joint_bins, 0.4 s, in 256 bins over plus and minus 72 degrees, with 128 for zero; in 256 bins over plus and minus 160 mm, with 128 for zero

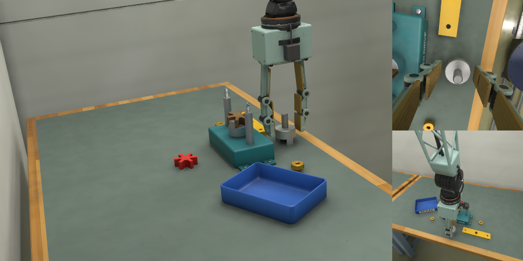R joints 6 38 123 0 19 -96, 659 -68 48, 0 0 -100, -100 0 0, 66. Torso joints 153. Camera 1197 1045 510, -25 -90 -35, -95 30 -10

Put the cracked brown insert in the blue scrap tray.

128 121 126 128 137 128 100 128
